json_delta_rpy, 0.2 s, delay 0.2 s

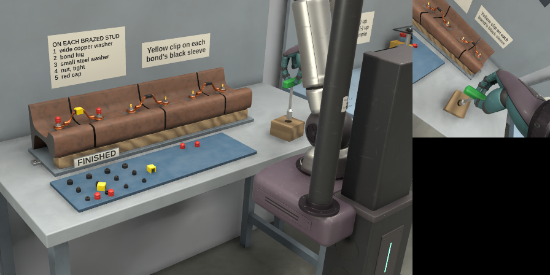R 434 -262 994, 0 0 -100, 99 15 0, 15, tips 15 32 125, 23 62 126, 6 62 125, -10 43 56, -22 42 51. Base. Camera -711 1003 1539, 71 -57 -41, -61 -79 4

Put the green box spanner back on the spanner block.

{"arm": {"position": {"x": 0.9, "y": -1.9, "z": -8.1}, "rotation": {"roll": 0.0, "pitch": 0.0, "yaw": -0.3}, "grip": 0.00}}
